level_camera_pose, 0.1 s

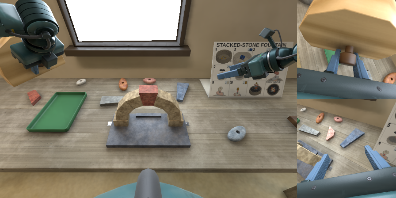R 306 265 450, -49 64 60, 77 0 64, 84. L -360 219 400, -58 74 34, 50 -1 87, 29. Base. Head 0 42. Camera 510, 0 67 74, 100 0 0
R577566363451564560577500564084 L410555350442574534550499587029 B500500500 E500500

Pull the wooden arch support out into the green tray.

L403560355439573530542499591001 E499500
